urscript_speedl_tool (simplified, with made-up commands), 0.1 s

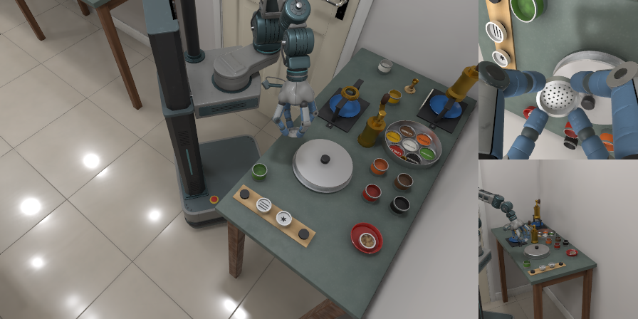R 189 789 622, 7 89 -45, 95 8 32, 42, tips 0 -32 156, 31 0 156, 0 30 156, -30 0 156. Base. Camera 959, 1 84 54, 100 -2 0

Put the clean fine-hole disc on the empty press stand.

speedl(in_tool([0.084, 0.212, -0.052, -0.25, 0.02, 0.04]), a=5)
rq_move(211)
set_thumb([0.000, 0.000, 0.000])
set_index([0.000, 0.000, 0.000])
set_middle([0.000, 0.000, 0.000])
set_ring([0.000, 0.000, 0.000])
set_base([0.000, 0.000, 0.00])
